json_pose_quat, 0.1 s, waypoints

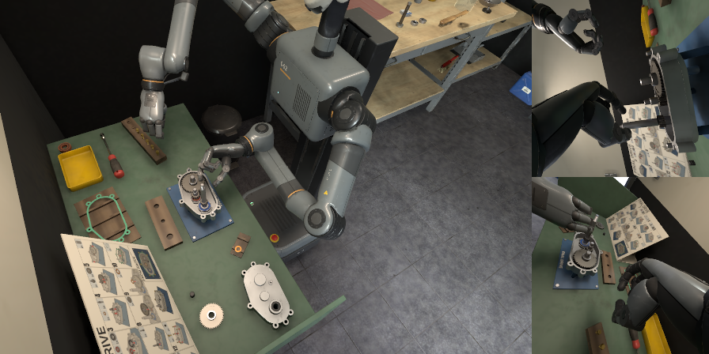R 535 -135 1014, 1 0 -100, 58 81 0, 7, tips 17 30 108, 25 63 109, 6 44 75, -13 40 66. L 475 90 998, 72 62 -31, -69 66 -30, 16, tips 17 -24 124, 25 -68 125, 6 -44 74, -13 -40 67. Base. Camera 683 600 1807, -37 -44 -82, -85 52 10
{"right": {"position": [0.535, -0.135, 1.014], "rotation": [0.003, 0.305, 0.952, 0.000], "gripper": 0.007, "thumb": [0.017, 0.030, 0.108], "index": [0.025, 0.063, 0.109], "middle": [0.006, 0.044, 0.075], "ring": [-0.013, 0.040, 0.066]}, "left": {"position": [0.475, 0.090, 0.998], "rotation": [0.578, -0.396, 0.704, 0.115], "gripper": 0.016, "thumb": [0.017, -0.024, 0.124], "index": [0.025, -0.068, 0.125], "middle": [0.006, -0.044, 0.074], "ring": [-0.013, -0.040, 0.067]}, "base": [0.000, 0.000, 0.000]}

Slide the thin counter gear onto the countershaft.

{"right": {"position": [0.536, -0.135, 1.014], "rotation": [0.011, 0.306, 0.952, 0.002], "index": [0.026, 0.063, 0.109], "ring": [-0.013, 0.040, 0.065]}, "left": {"position": [0.475, 0.089, 0.998], "rotation": [0.579, -0.393, 0.706, 0.112], "thumb": [0.017, -0.023, 0.124], "index": [0.026, -0.069, 0.125], "middle": [0.006, -0.044, 0.073], "ring": [-0.013, -0.041, 0.066]}}
